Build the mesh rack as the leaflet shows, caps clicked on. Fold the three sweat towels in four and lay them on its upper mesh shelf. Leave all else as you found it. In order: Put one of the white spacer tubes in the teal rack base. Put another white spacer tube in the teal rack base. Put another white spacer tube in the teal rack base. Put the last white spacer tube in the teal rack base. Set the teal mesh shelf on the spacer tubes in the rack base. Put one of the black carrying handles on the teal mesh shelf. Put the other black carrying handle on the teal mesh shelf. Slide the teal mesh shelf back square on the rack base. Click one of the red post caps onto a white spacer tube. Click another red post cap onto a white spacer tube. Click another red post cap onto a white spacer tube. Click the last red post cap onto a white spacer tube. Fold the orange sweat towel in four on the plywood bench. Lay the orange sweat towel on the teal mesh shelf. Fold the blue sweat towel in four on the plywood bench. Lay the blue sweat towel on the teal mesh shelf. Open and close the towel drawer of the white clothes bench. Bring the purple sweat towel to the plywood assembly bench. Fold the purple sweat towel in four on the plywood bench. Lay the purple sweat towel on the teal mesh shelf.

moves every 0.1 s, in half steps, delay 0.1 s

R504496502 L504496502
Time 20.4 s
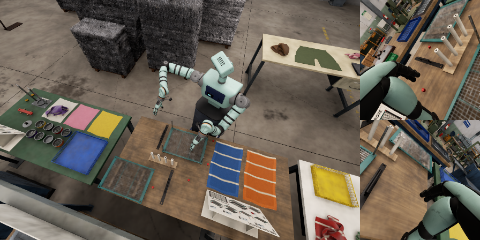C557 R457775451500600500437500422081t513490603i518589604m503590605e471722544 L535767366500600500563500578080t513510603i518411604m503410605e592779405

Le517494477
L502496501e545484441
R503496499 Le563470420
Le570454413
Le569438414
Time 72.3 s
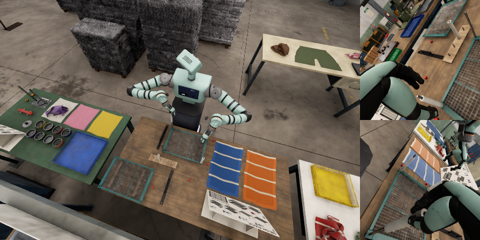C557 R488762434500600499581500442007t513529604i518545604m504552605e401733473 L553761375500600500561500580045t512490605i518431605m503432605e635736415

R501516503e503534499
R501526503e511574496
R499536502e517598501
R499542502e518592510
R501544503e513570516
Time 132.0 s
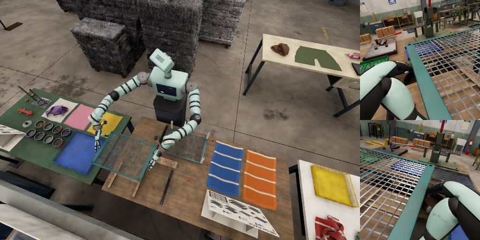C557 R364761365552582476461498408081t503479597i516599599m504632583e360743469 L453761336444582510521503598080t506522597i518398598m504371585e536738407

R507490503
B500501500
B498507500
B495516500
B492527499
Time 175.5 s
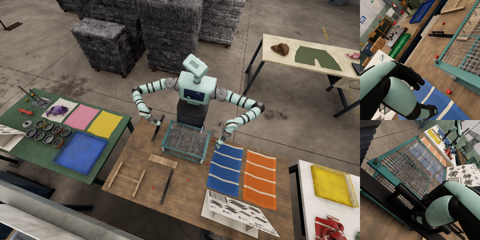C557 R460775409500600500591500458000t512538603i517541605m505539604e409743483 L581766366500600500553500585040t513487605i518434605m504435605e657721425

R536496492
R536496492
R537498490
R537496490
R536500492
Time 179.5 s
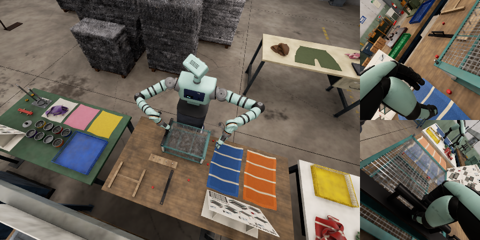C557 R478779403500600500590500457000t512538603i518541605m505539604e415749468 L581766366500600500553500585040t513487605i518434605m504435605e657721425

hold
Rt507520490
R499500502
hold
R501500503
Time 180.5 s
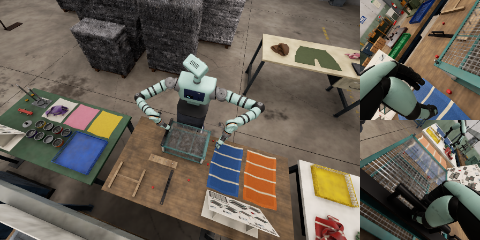C557 R478780403500600500590500457000t512538603i518541605m505539604e415749469 L581766366500600500553500585040t513487605i518434605m504435605e657721425

hold
R499500502
R499500502
R499502502
hold
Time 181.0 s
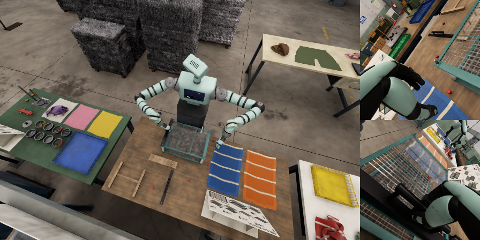C557 R478781403500600500590500457000t512538603i518541605m505539604e415750469 L581766366500600500553500585040t513487605i518434605m504435605e657721425

R501498503
R501498503
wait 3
R500498504
R500500504
R499500502
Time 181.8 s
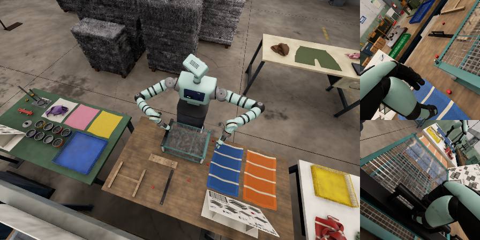C557 R478782403500600500590500457000t512538603i518541605m505539604e415750469 L581766366500600500553500585040t513487605i518434605m504435605e657721425

R499502502
R499504502
R501504503
R501502503
R499502502
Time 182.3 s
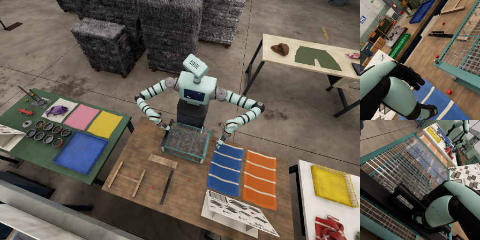C557 R478784403500600500590500457000t512538603i518541605m505539604e415751469 L581766366500600500553500585040t513487605i518434605m504435605e657721425

R499504502
R499504502
R499502502
R501502503
Ri498480489
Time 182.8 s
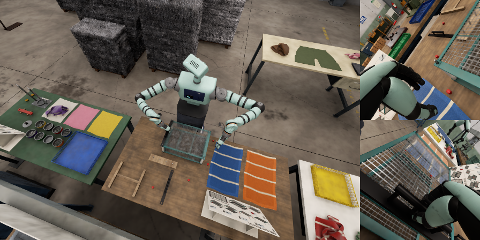C557 R478785403500600500590500457000t512538603i518541605m505539604e415752470 L581766366500600500553500585040t513487605i518434605m504435605e657721425

hold
R499498502
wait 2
Rt506515493i498485492m500495497
Rt502505498i499495498m500498499
Rt500499500i500501500m500501500
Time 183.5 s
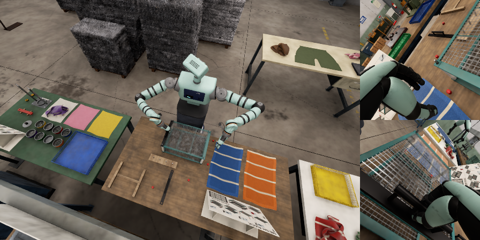C557 R478786403500600500590500457000t512538603i518541605m505539604e415752470 L581766366500600500553500585040t513487605i518434605m504435605e657721425

Rt499499500i500501500m500502500
Rt499499500i500501500m500502500
Rt499498500i500501499m500503500
Rt499492501i500507500m500509501
Rt500486501i500512500m500516501
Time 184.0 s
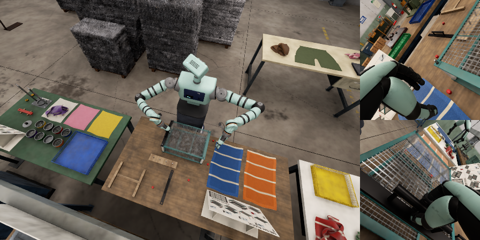C557 R478786403500600500590500457000t513535604i518544605m505541604e415752470 L581766366500600500553500585040t513487605i518434605m504435605e657721425

Rt500481501i500518501m499516501
Rt500484500i500516500m499517500
hold
Rt500495500m499507500
hold
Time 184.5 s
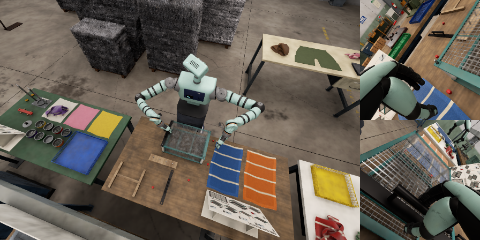C557 R478786403500600500590500457036t512515605i518564606m504563605e415752470 L581766366500600500553500585040t513487605i518434605m504435605e657721425

hold
hold
hold
R501488503
R501476503
R499462502
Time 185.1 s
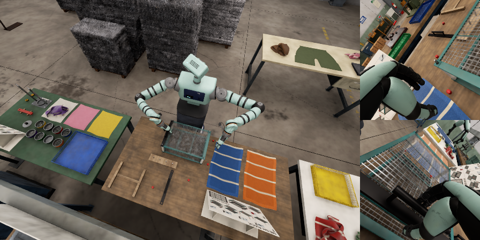C557 R478784403500600500590500457040t512513605i518565605m503565605e415752469 L581766366500600500553500585040t513487605i518434605m504435605e657721425

R499450502
R501444498497500501500
R500444489497498501500
R498454473495496502500
R497466457492494503500
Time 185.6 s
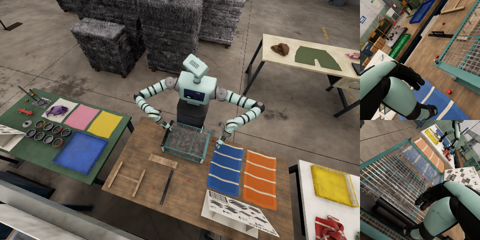C557 R478771401499600499591500458040t512513605i518565605m503565605e415744467 L581766366500600500553500585040t513487605i518434605m504435605e657721425

R497474451492492503500
R498478449490494502500
R497478451489494504500
R497478451489492504500
R497478451489492504500
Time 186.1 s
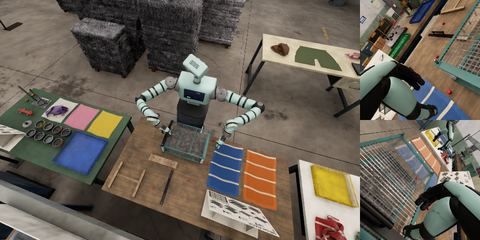C557 R477765386496599491593500464040t512513605i518565605m503565605e420742457 L581766366500600500553500585040t513487605i518434605m504435605e657721425

R497478451489494504500
R497480457490494502500
R496484468493496501500
R498488480495498502500
R498492488497498503500
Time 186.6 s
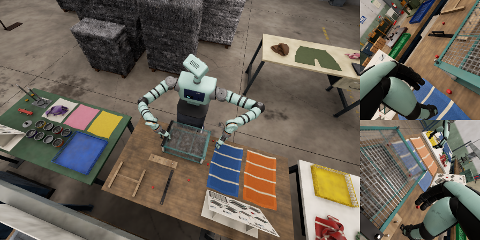C557 R476760374495598483595500470040t512513605i518565605m503565605e427740449 L581766366500600500553500585040t513487605i518434605m504435605e657721425

R500494496
hold
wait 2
R497496503 B500500501
R494496504498502499500 B500499503
R492498508 B500499504
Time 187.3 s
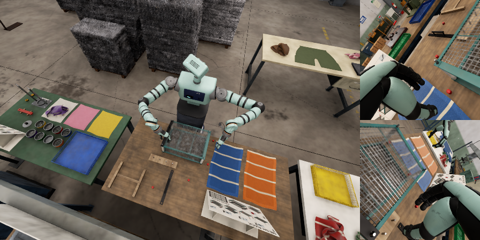C557 R476760372494598482596501471040t512513605i518565605m503565605e428740447 L581766366500600500553500585040t513487605i518434605m504435605e657721426

R488498508500502500500 B500499506
R485496509500504500500 B499499508
R484498511500504500500 B499498510
R484498513500504500500 B499498512
R479498513500506500500 B499498513
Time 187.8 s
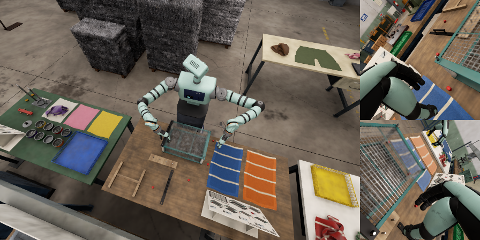C557 R476760372494598482595500470040t512513605i518565605m503565605e426740447 L584766367500600500551500586040t513487605i518434605m504435605e658721429

R477496514500506500500 B499497515
R475496513500506500500 B499497516
R472498514500508500500 B499497517
R471498516500508500500 B499497519
R471496518500508500500 B498496520
